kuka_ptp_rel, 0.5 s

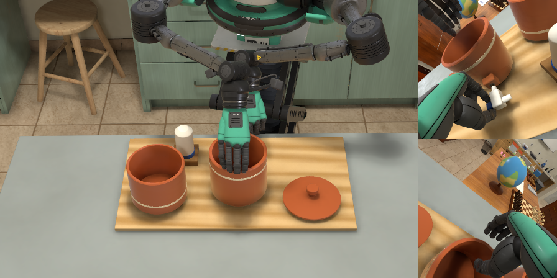R joints 102 5 -90 70 -116 68 -125, 608 107 178, 0 0 -100, 96 26 0, 50, tips 15 14 124, 21 79 125, 4 79 125, -12 80 122, -28 82 109. L joints 107 32 -113 128 50 -89 120, 421 65 69, 2 1 -100, -94 -33 -2, 2, tips 16 -35 124, 16 -59 125, 6 -45 63, -10 -43 56, -22 -42 51. Torso joints 227. Base. Camera 1785 442 1398, -69 -24 -68, -29 95 -4

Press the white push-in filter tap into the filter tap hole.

R: PTP_REL {A1 -3.32, A2 -0.03, A3 -2.75, A4 0.36, A5 -3.20, A6 -3.08, A7 2.96}
R: GRIP(50.5)
L: PTP_REL {A1 0.15, A2 0.67, A3 0.06, A4 -1.98, A5 -0.79, A6 1.40, A7 -2.24}
L: GRIP(0.0)
L: SET_thumb({thumb_x 0.0, thumb_y 2.4, thumb_z 1.2})
L: SET_index({index_x -0.8, index_y -3.5, index_z 1.0})
L: SET_middle({middle_x 0.1, middle_y 1.0, middle_z 2.6})
L: SET_ring({ring_x 0.3, ring_y 1.7, ring_z 2.7})
L: SET_little({little_x 0.4, little_y 0.2, little_z 1.7})
